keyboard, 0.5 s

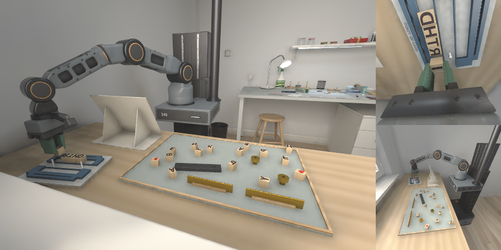R -437 253 521, 0 100 0, -15 0 -99, 23. Base. Camera 312, 0 33 94, 100 1 0

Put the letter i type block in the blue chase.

> d3 f18 s1 q1 x23
